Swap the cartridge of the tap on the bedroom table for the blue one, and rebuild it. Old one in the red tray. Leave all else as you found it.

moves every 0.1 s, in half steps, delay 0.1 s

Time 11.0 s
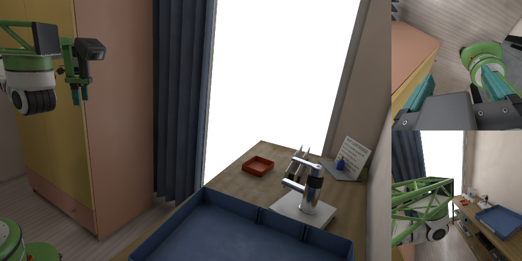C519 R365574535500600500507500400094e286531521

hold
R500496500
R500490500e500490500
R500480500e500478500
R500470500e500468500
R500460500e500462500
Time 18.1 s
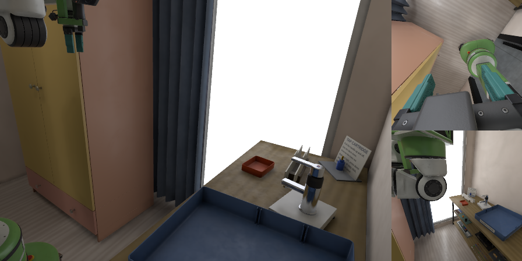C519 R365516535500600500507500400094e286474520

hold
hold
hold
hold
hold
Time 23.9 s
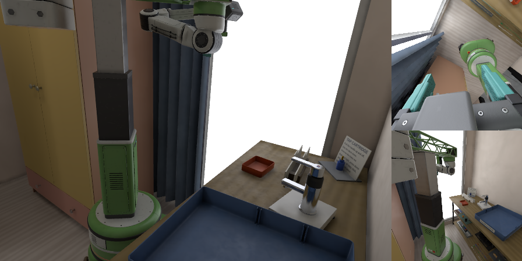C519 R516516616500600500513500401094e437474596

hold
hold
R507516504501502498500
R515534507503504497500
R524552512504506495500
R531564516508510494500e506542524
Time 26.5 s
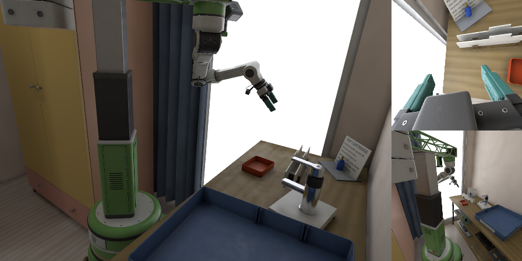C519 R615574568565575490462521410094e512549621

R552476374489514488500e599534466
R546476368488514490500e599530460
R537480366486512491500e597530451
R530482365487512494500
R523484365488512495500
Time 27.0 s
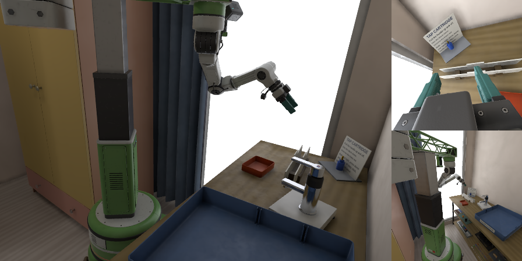C519 R626569533569568475453515413068e538558609

R514486363488512498500
R505492360490512499500
R499498361492512501500e574516421
R491504362490514502500e566512422
R483510362492514504500e558512418
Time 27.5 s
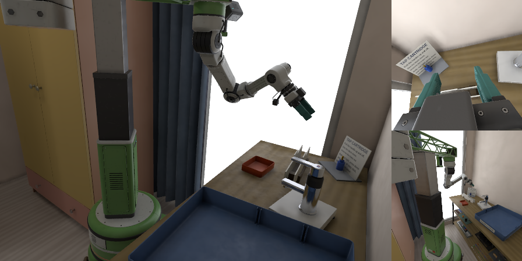C519 R628567496565566461443507418068e559563589

R474518366493512505500e550512416
R466526369496512505500e541510414
R459534374498514506500e531510416
R453540379499514507500e524510418
R448546388502512507500e516508422
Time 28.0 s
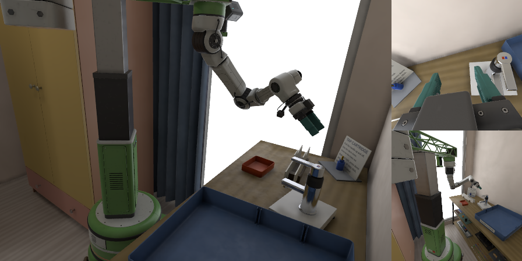C519 R618575462556568452434501425068e570566566

R446548400503512505500e511508428
R449546418503512505500e505508441
R456538437502510504500e502506454
R468528457503508503500
R476518472
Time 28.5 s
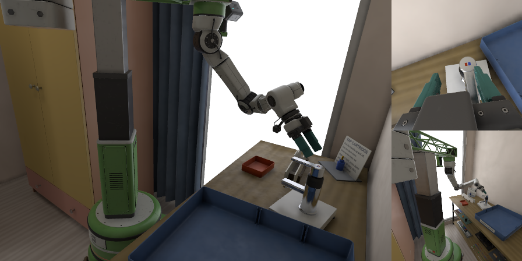C519 R606586442548572449427500431068e571567552

R489508485
R495502496
hold
hold
hold
R506510487
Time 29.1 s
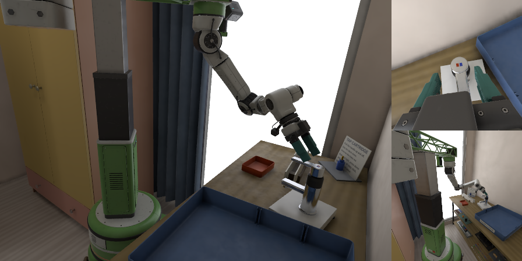C519 R605587440548572449427500432068e571568550

R513522475
R518532466
R521534468499500502462
R520530473
R517524480
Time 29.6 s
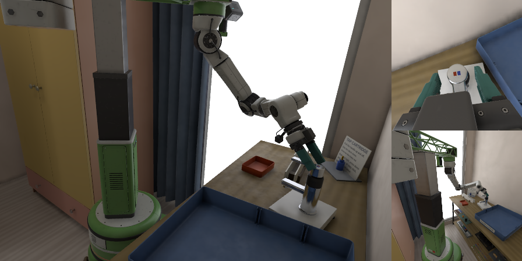C519 R609594433547572449427500432068e572567544

R509514489
hold
hold
R500498500500500500460
R500498500500500500490
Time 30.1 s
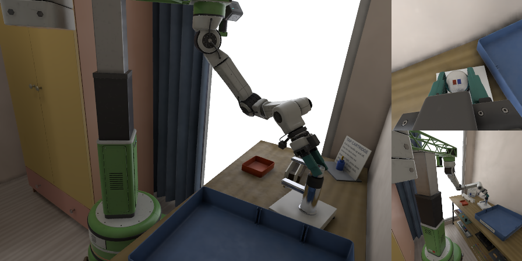C519 R611597431547572449427500432041e572567543

R500498500500500500490
R500498500500500500490
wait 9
R500488500
R500480500
R500470500
R500460500
R498476499
R497478500
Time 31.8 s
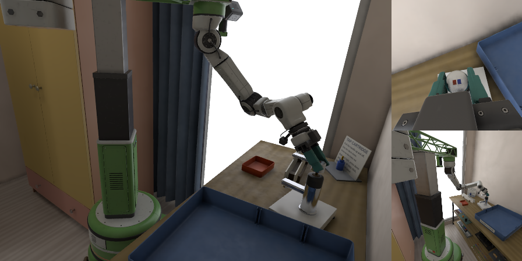C519 R611592431547572449427499432041e574565543

R497484500
Re507492501
R500500500
hold
hold
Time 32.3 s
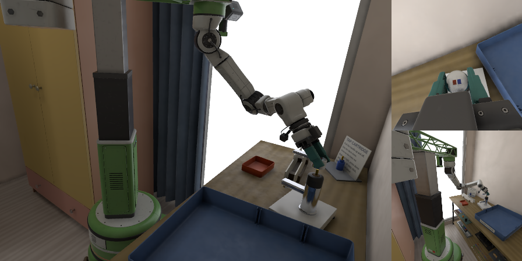C519 R611589431547572449427500432041e575564543

hold
R486486507
R470472511
R445460519501502498500
R426456526
R409464533500502500500e481518516
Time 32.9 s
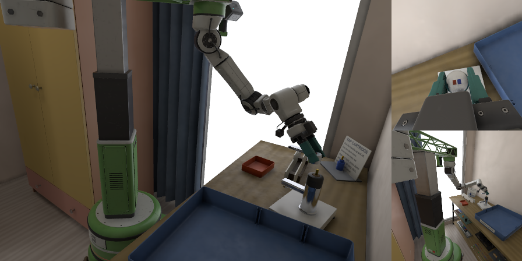C519 R603583434547572449426500432041e573566545

R399482536e473524519
R402516535502502501500e458532525
R415550530502504501500e448536534
R438580521e450532541
R460598513500502500500e460522542
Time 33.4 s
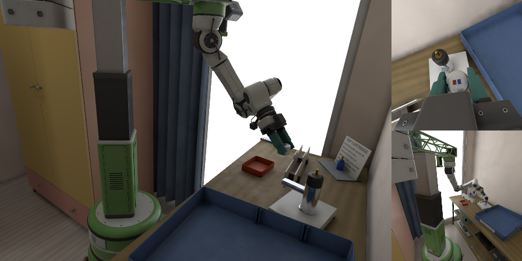C519 R579587443546572447425500434041e562574553

R474608509502504501500e472514536
R477610509502504501500e479508532
R477610509e482506524
R478608508500502500500
R478608508
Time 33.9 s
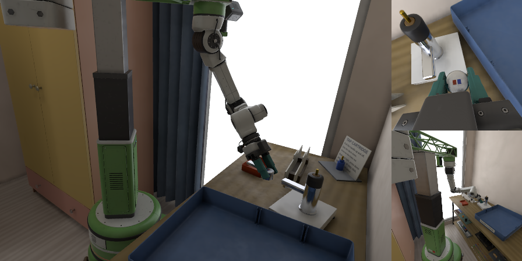C519 R572616445545572447423500436041e556576560

R479604509502504501500
R485590506
R492572504
R496548502
R499530502500500500519
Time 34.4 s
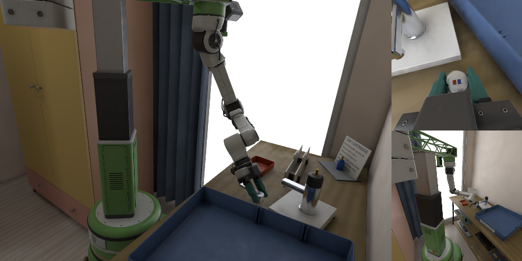C519 R569640446544572446422500437041e552579560

R500514500
hold
hold
hold
hold
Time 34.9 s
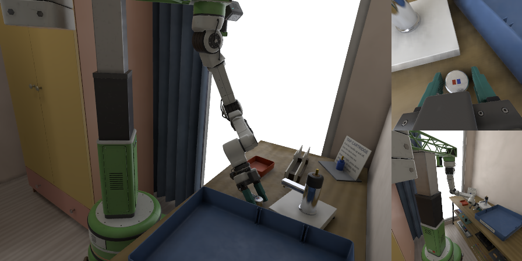C519 R569642446544572446422500437060e552579559

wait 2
R492486509500500500518
R486470520
R491444524500498500500
R502422520
R519408508500498500500
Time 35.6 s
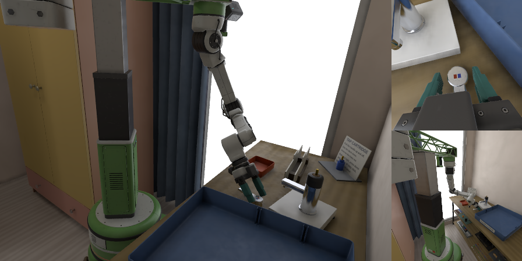C519 R567634450544572446423500437061e554576564

R537404497500496500500
R546404489500494500500
R547404487500494500500
R551406486500496500500e525490477
R558410486500496500500e532488472
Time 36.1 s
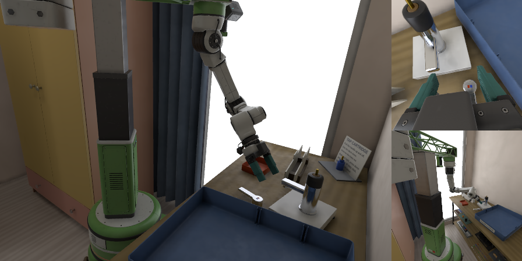C519 R577608449546572448425500434078e559574562

R572424482498494499500e536484470
R582440477
R586462473500496500500
R580484470
R554506473
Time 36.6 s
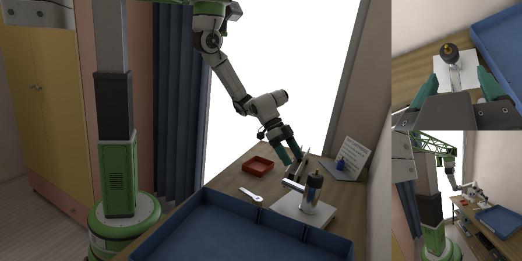C519 R597593443547573450428500431078e569569553

R531518482
R512516489
hold
hold
hold
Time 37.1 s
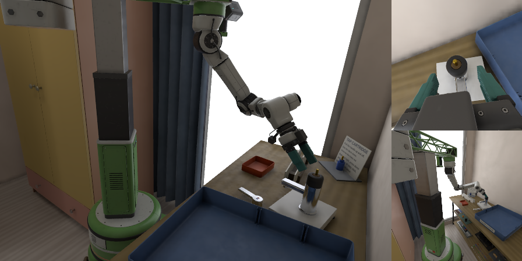C519 R603596439548572450428500431078e570568551

hold
hold
R499500502
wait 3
R509514489
R518528479
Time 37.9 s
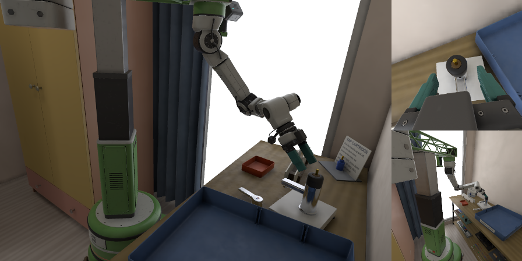C519 R604597439548572450428500431078e570568551

R525538474
R525538474498500499462e507494480
R522534477
R518526481500500500500
R512514489
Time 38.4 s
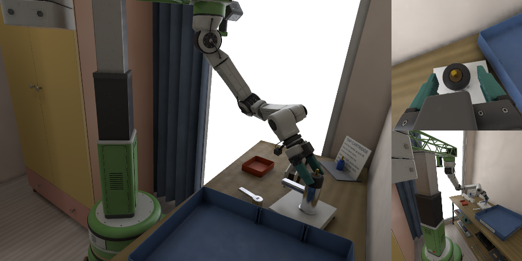C519 R610606432548572450428500431078e572567545

hold
hold
R499498502500500500460
R499500502500500500460
R500500500500500500490
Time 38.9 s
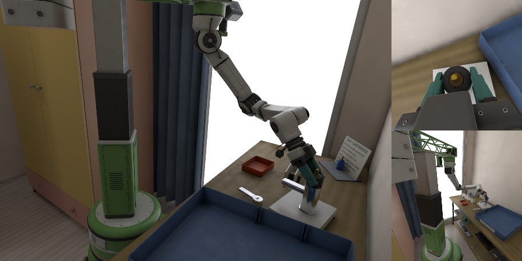C519 R610607432548572450428500431051e572567544

R500500500500500500490
R500500500500500500490
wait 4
R500490500
R500478500
R499466502
R498462499
R498452499
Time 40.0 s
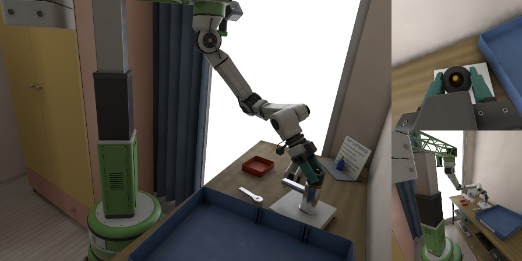C519 R610602432548572450428500431050e573566544

R500444500
R500446500e523480498
R500458500
R500476500
hold
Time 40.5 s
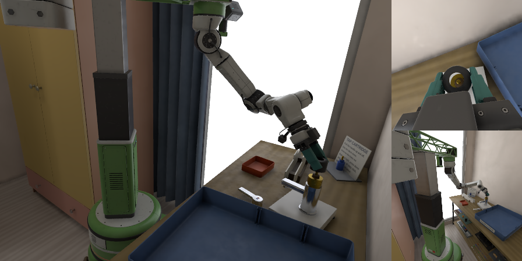C519 R610590432548572450428500431050e578562544

hold
hold
R494486508
R488476521
R474480546
R459494570e471524562
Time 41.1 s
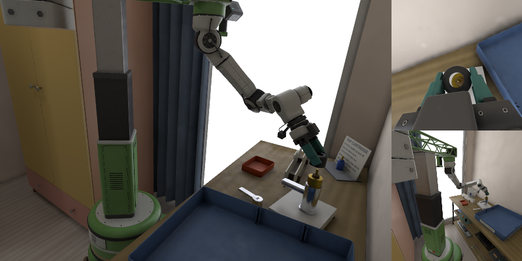C519 R609586435548572450428500431050e576563548

R449498585500498500500e460526576
R445504590e454526582
R445516590e449522585
R449532585502498501500e448516587
R458556572e450506581
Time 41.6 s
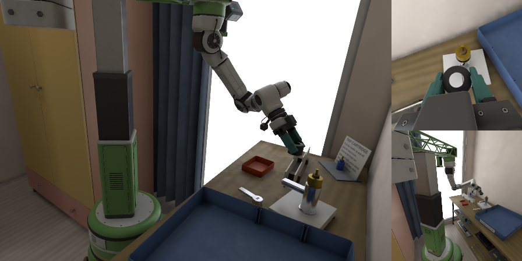C519 R595588457549572450428500430050e564569569

R468582554e456502568
R481598531500498500500e467502545
R491604516e475506523
R496608505e478510508
R499608502
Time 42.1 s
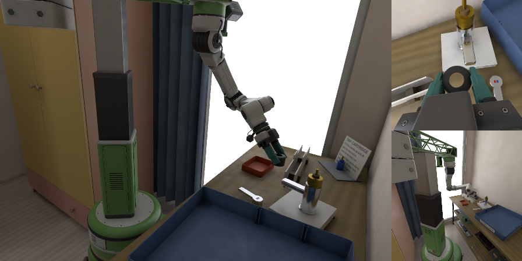C519 R589611467549572451430500429050e555571580

R499606502
R499600502500498500500
R500584500
R500566500
R500544500
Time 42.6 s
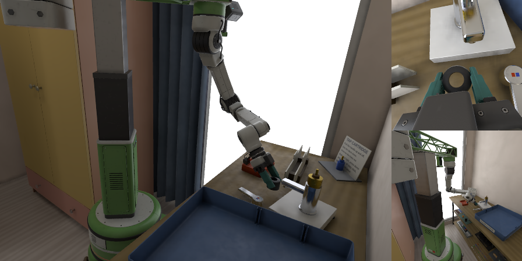C519 R590637467550572451430500428050e550575577

R500528500502500501519
hold
hold
R499502502
hold
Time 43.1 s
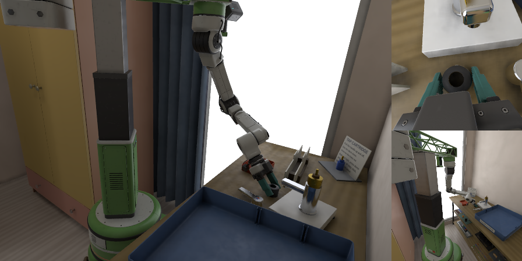C519 R589642467550572452430500428067e550575576

hold
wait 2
R492486506
R486470514501502498503
R484448513511512496500
R490430502524526494500
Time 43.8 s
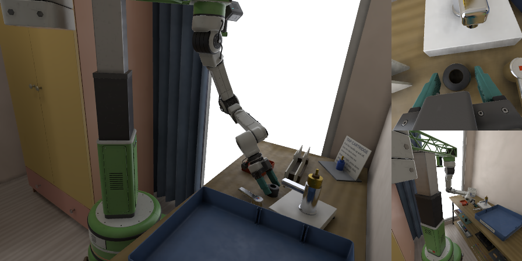C519 R587638469549573452429501429069e551573579

R504420483536542491500
R518420466546554489500
R525424458549562489500e634418425
R523428457549566489500
R524430460546570492500
